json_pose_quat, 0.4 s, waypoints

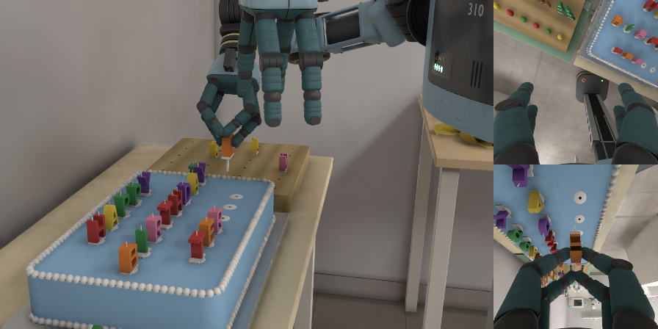R 444 -112 1053, 23 54 -81, -92 40 1, 7, tips 19 -12 130, 19 12 131, -19 5 128, -19 -5 128. L 452 224 1185, 0 0 -100, 0 -100 0, 112, tips 19 66 131, 19 -66 131, -19 -66 131, -19 66 131. Base. Camera 603 815 1314, -19 -93 -31, -98 20 1
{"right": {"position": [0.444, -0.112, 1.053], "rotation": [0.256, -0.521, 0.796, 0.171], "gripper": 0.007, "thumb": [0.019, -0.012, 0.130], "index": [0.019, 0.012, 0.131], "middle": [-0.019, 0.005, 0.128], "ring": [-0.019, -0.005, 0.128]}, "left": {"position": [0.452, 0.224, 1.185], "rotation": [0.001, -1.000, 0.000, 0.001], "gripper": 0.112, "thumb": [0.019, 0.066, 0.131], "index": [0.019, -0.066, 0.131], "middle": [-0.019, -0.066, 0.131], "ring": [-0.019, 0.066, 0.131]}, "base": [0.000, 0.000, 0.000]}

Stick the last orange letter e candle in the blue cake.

{"right": {"position": [0.463, -0.042, 1.029], "rotation": [0.258, -0.521, 0.795, 0.173], "gripper": 0.000, "thumb": [0.019, 0.007, 0.120], "index": [0.019, -0.019, 0.111], "middle": [-0.019, -0.018, 0.113], "ring": [-0.019, 0.018, 0.113]}, "left": {"position": [0.452, 0.225, 1.185], "rotation": [0.000, -1.000, 0.000, 0.001]}, "base": [0.000, 0.000, 0.001]}
